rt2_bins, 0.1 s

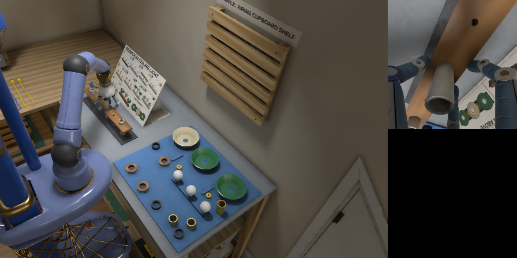R 388 378 77, 0 -1 -100, 100 7 0, 61, tips 0 -48 146, 29 19 145, -28 19 145. Base. Camera -52 -881 1200, 46 54 -70, 81 -58 8

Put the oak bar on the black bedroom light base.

0 128 128 122 128 128 128 171 128 128 128 128 128 128 128 128 128 128 128 128
